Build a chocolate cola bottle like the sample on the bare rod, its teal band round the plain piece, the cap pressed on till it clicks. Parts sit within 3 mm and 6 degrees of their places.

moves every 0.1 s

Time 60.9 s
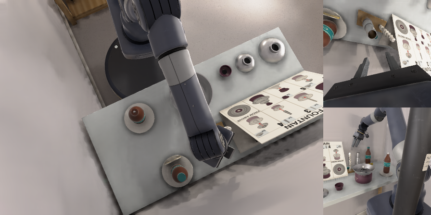C581 R551698249540592496538487592050e496625326

R523519496491467508500
R521525498493467508500
R518530499494467508500
R513533500496469507500
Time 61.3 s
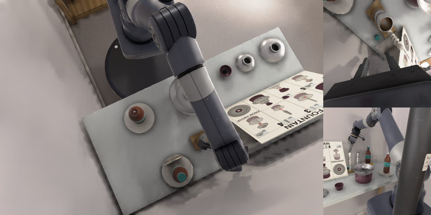C581 R561709247529596503489500599050e505635318

R509533502498473507500
R504527502500480505500
R501519503500487503500
R498509502500494501500
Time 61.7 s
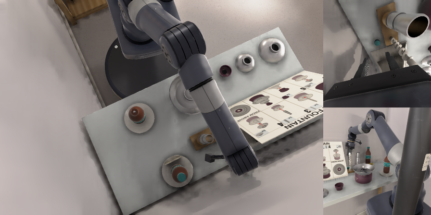C581 R563721248518598510457498590050e511644313

hold
R499499500
hold
R499501501
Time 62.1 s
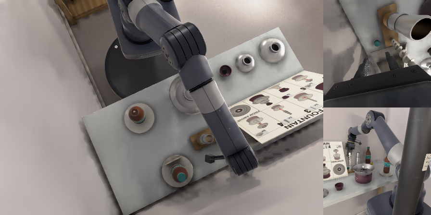C581 R563722248518598511456498590050e511644312

R500509501
R501519501
R502525501
R502526501
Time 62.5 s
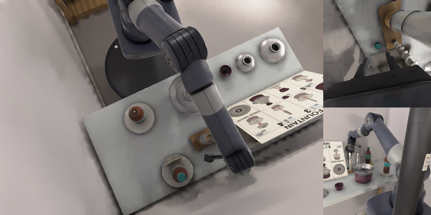C581 R564731248518598511456498590050e513647311

R502525502
R501525502
R501524502
R501523502
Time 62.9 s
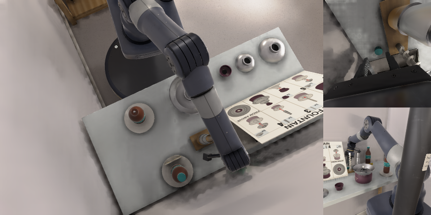C581 R565741248518598511456498590050e514651309

R502521502
R501518502
R500515501
R500512501
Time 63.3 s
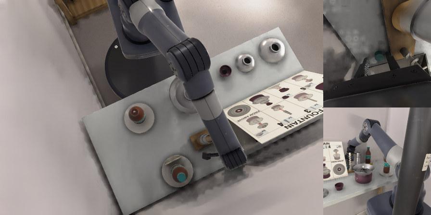C581 R566750249518598511456498590050e516655307

R500506501
R499501501
hold
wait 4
R499498501
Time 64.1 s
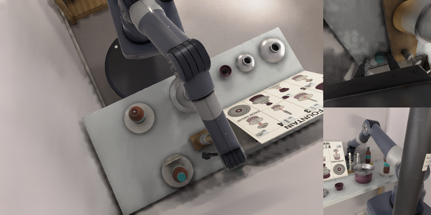C581 R566751249518598511456498590050e516656307

hold
hold
hold
R499499501500500501460
R499499501500500500460
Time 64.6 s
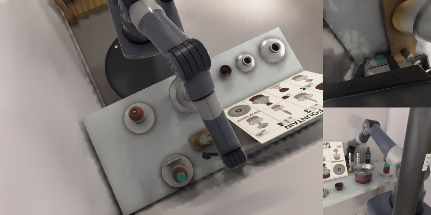C581 R566751249518598511456498590046e516656307

R499499501500500500460
R498499500500500500460
R499499500500500500467
hold
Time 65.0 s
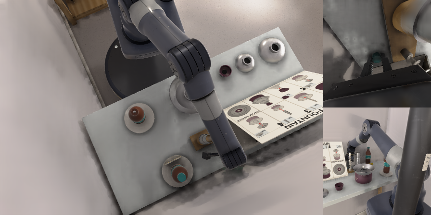C581 R566751249518598511456498590026e516656307

R499494501
R498483500
R497475500
R497471500
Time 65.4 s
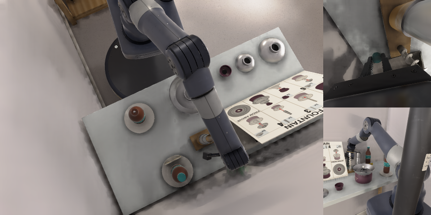C581 R565744249518598511456498590026e515653308

R497469499
R497469499
R497468499
R496467500
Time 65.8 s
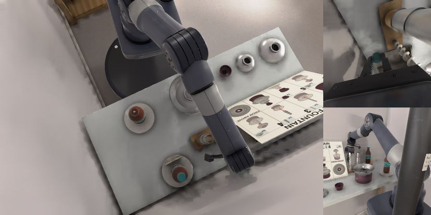C581 R564730248518598511457498590026e513648311

R495463501
R494457503
R492453505500501500500
R490450506
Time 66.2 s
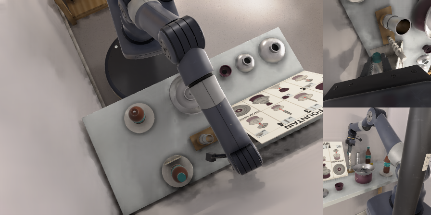C581 R562713249518598510457498590026e510641315

R485451508500503500500
R477453510500506500500
R468461513500508500500
R461472516500509500500
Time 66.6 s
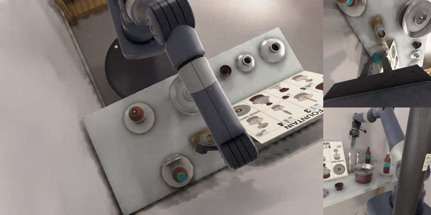C581 R551693254519598508466499594026e503630323

R455483517500510500500
R451492518500510500500
R449498518500511500500
R448500518500511500500
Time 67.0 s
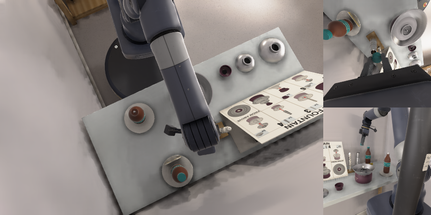C581 R529690261521598504482499598026e491619335

R449501518500511501500
R450502518500511501500
R450503518500511501500
R449504518500511500500
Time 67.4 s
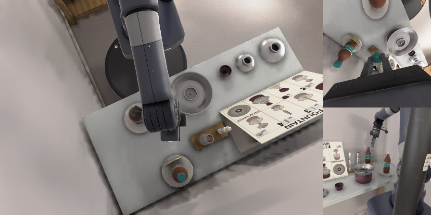C581 R508691269521598501499500600026e481613347

R449505518500511500500
R449506517500510501500
R453508516500508501500
R458509515500506501500
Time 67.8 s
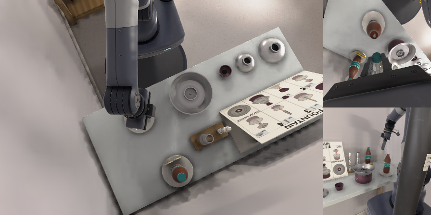C581 R488694275521598498512500599026e476610356

R466507512500504501500
R475505509
R486503505500501500500
hold
